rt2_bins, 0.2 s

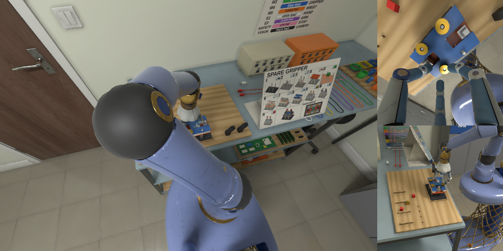R 371 32 137, -1 0 -100, -96 -28 1, 36, tips 0 -26 147, 23 13 147, -23 13 147. Base. Head -15 57. Camera 7 133 728, 52 -14 -84, -27 -96 0

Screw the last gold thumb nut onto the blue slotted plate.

0 141 131 128 128 129 181 189 128 128 128 128 128 128 128 128 128 128 128 128 128 128
